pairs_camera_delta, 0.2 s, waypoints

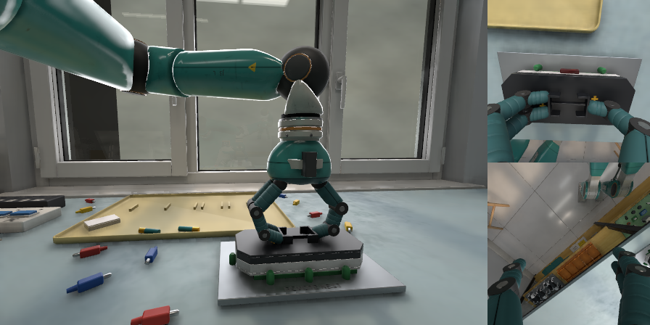R 369 -50 -35, 0 99 10, -83 -6 56, 126, tips 0 -75 146, 12 74 147, -12 74 147. L 79 115 289, 0 100 10, 100 -1 9, 47, tips 0 32 129, 12 -32 129, -12 -32 129. Base. Head 34 6. Camera 184, 0 -100 -10

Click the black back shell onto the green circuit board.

R: position x=+1 y=+0 z=+2 rotation rx=-0.1 ry=+0.0 rz=+0.0 | L: position x=-1 y=+11 z=+1 rotation rx=-0.4 ry=+0.0 rz=+0.0 grip=-15 thumb thumb_x=+0 thumb_y=-11 thumb_z=-3 index index_x=+0 index_y=+10 index_z=-1 middle middle_x=+0 middle_y=+10 middle_z=-1 | base forward=+0 left=+0 turn_left=+0.0
